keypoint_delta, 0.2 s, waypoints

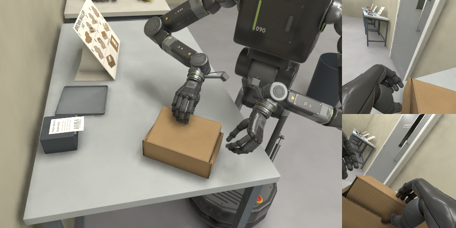R 86 638 719, -14 85 -51, -34 -52 -78, 40, tips 16 20 124, 21 74 125, 4 77 125, -12 75 121, -28 73 109. L 218 640 615, -75 66 -7, -9 0 100, 28, tips -3 -20 124, 21 -62 125, 4 -62 125, -12 -63 122, -27 -65 109. Base. Camera 1551, 3 65 76, 100 -4 0

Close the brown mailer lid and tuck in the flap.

R498494488503503519511529537t500505499i500497500m500499500r500500501l500500500 L511486495501500492500500508t515490501m500500500r500500500l500500500 B500500500
